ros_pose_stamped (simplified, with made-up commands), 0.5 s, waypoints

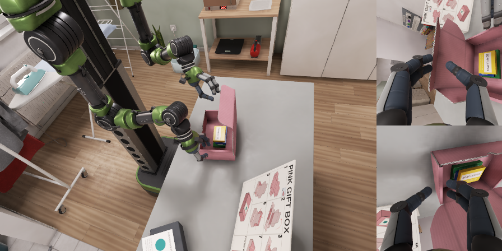R 481 -220 987, 30 31 -90, -20 95 25, 28, tips 0 -23 145, 12 22 147, -12 22 147. L 484 -46 1140, 80 -49 -34, -45 -10 -89, 25, tips 0 22 146, 12 -21 147, -12 -21 146. Base. Camera 710 -647 1769, -34 53 -78, 93 31 -19
right_pose: {position: {x: 0.4811, y: -0.2204, z: 0.9869}, orientation: {x: -0.079, y: 0.972, z: 0.144, w: 0.168}}
right_gripper: {position: 0.0278}
right_thumb: {thumb_x: 0.0000, thumb_y: -0.0230, thumb_z: 0.1452}
right_index: {index_x: 0.0115, index_y: 0.0218, index_z: 0.1468}
right_middle: {middle_x: -0.0115, middle_y: 0.0219, middle_z: 0.1468}
left_pose: {position: {x: 0.4838, y: -0.0461, z: 1.1402}, orientation: {x: -0.510, y: 0.642, z: -0.539, w: 0.194}}
left_gripper: {position: 0.0251}
left_thumb: {thumb_x: 0.0000, thumb_y: 0.0217, thumb_z: 0.1455}
left_index: {index_x: 0.0115, index_y: -0.0206, index_z: 0.1467}
left_middle: {middle_x: -0.0115, middle_y: -0.0205, middle_z: 0.1465}
base: {forward: 0.0000, left: 0.0000, turn_left: 0.000}

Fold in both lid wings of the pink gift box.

right_pose: {position: {x: 0.5219, y: -0.2352, z: 1.0471}, orientation: {x: 0.201, y: 0.905, z: 0.238, w: 0.289}}
right_gripper: {position: 0.0228}
right_thumb: {thumb_x: 0.0000, thumb_y: -0.0219, thumb_z: 0.1452}
right_index: {index_x: 0.0115, index_y: 0.0204, index_z: 0.1468}
right_middle: {middle_x: -0.0115, middle_y: 0.0204, middle_z: 0.1468}
left_pose: {position: {x: 0.4685, y: -0.0159, z: 1.1424}, orientation: {x: -0.697, y: 0.497, z: -0.506, w: 0.107}}
left_gripper: {position: 0.0241}
left_thumb: {thumb_x: 0.0000, thumb_y: 0.0211, thumb_z: 0.1457}
left_index: {index_x: 0.0115, index_y: -0.0199, index_z: 0.1467}
left_middle: {middle_x: -0.0115, middle_y: -0.0195, middle_z: 0.1465}
